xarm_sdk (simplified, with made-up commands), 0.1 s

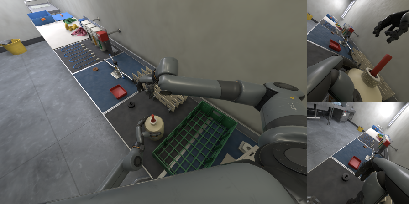R 529 -43 1107, -5 7 -100, 82 58 0, 57, tips 17 10 124, 27 83 125, 6 83 125, -13 41 67. L 415 -58 952, 47 -86 -22, -88 -48 0, 96, tips 19 21 118, 28 -99 125, 6 -103 125, -17 -101 122. Base. Head -10 53. Camera 122 -14 1562, 59 -11 -80, -17 -98 0
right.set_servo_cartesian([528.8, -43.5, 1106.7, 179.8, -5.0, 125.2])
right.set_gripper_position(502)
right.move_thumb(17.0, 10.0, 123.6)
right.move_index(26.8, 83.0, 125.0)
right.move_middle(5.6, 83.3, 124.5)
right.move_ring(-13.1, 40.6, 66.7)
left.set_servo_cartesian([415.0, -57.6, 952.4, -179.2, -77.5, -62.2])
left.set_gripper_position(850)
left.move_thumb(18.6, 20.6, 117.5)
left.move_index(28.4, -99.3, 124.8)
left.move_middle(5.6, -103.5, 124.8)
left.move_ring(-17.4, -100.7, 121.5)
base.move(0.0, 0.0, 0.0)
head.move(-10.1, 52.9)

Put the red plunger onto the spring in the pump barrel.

right.set_servo_cartesian([528.2, -58.8, 1105.6, 180.5, -5.0, 123.7])
right.set_gripper_position(501)
right.move_thumb(17.1, 9.7, 123.5)
right.move_index(26.4, 82.6, 124.9)
right.move_ring(-13.3, 40.7, 66.0)
left.set_servo_cartesian([413.8, -67.9, 949.2, -177.9, -77.1, -65.5])
left.set_gripper_position(799)
left.move_thumb(11.9, 11.7, 119.5)
left.move_index(30.4, -91.4, 126.9)
left.move_middle(6.6, -93.3, 125.9)
left.move_ring(-17.4, -98.4, 121.9)
base.move(0.0, 0.0, 1.3)
head.move(-9.9, 52.9)
